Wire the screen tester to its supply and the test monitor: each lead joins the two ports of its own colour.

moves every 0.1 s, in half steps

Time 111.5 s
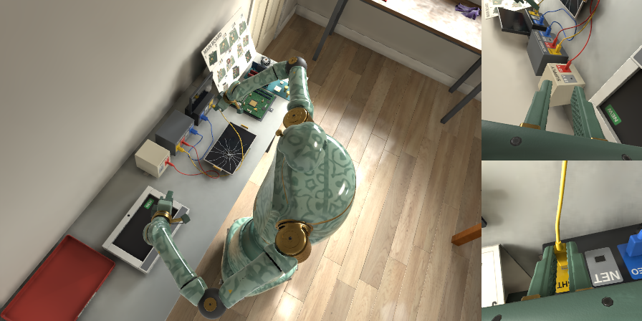C559 R524867539462590520454500411014e604775533 L481824395511550586494587450025e524797293

R482498509
R476498511
R474498511503500501500
R473498514
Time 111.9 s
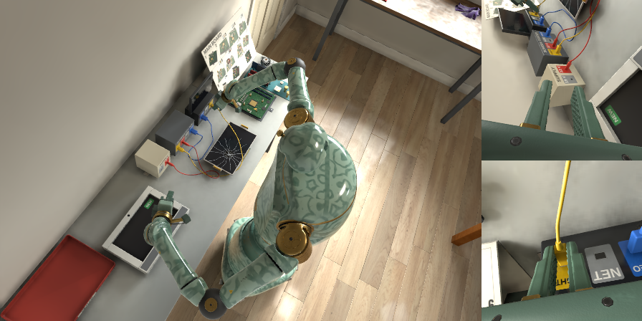C559 R522867541464591520454500411014e602777533 L482824394511550586494587450025e524797293

R473498514
hold
R478498510502500506500
hold
hold
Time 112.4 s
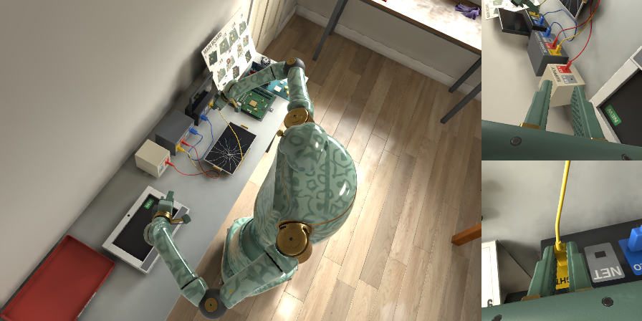C559 R522867541464591519453500412014e602777533 L482824394511550586494587450025e524797293

R491500505
R503500501
R504498501
hold
